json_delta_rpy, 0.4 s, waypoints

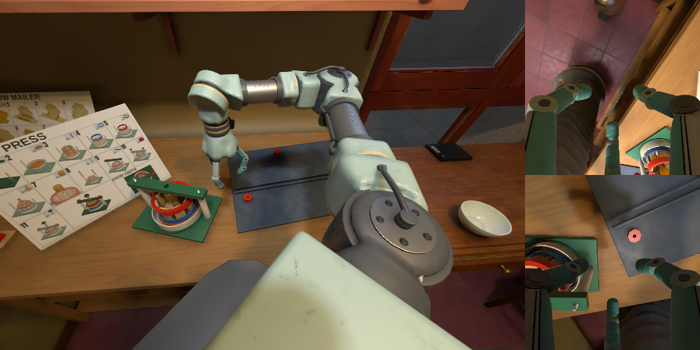R 425 -297 165, 0 0 -100, -100 0 0, 69, tips 0 -43 146, 36 21 146, -37 21 147. L 472 295 218, 0 0 -100, 98 18 0, 60, tips 0 38 147, 33 -19 147, -33 -19 146. Base. Head -49 46. Camera 78 -61 582, 45 -53 -72, -76 -65 0

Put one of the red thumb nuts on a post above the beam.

{"right": {"position": {"x": -30.5, "y": -54.5, "z": -96.3}, "rotation": {"roll": 0.2, "pitch": 0.1, "yaw": 21.1}, "thumb": {"thumb_x": 0.0, "thumb_y": -0.3, "thumb_z": 0.0}, "index": {"index_x": 0.2, "index_y": 0.7, "index_z": 0.0}, "middle": {"middle_x": 0.4, "middle_y": -0.3, "middle_z": -0.7}}, "left": {"position": {"x": 0.0, "y": -0.2, "z": 0.0}, "thumb": {"thumb_x": 0.0, "thumb_y": 0.4, "thumb_z": 0.1}, "index": {"index_x": -0.1, "index_y": 0.0, "index_z": 0.1}, "middle": {"middle_x": -0.1, "middle_y": -0.2, "middle_z": 0.0}}, "base": {"forward": 0.0, "left": -0.1, "turn_left": 0.0}}
